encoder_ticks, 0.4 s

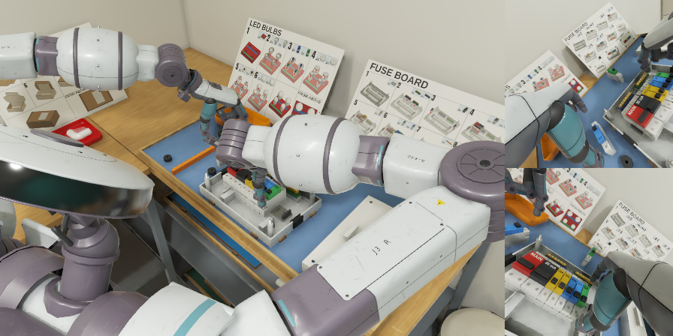R joints 142 37 -103 128 63 -94 110, 649 -63 88, 0 -3 -100, 94 -34 1, 54, tips 22 7 153, 21 108 155, 9 56 79. L joints 160 48 -126 107 100 -39 14, 776 156 132, 0 0 -100, -76 65 1, 64, tips 21 0 153, 21 -115 155, 9 -55 93. Torso joints 275. Camera -44 -398 824, 66 38 -65, 46 -89 -6
3664,2469,878,3507,2765,974,3303,54,22,7,153,21,108,155,9,56,79,3871,2596,616,3262,3191,1599,2202,64,21,0,153,21,-115,155,9,-55,93,275

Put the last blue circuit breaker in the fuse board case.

3711,2603,895,3555,2799,988,3210,61,22,3,153,21,113,155,9,55,89,3849,2598,630,3292,3037,1576,2416,64,21,0,153,21,-115,155,9,-54,92,276
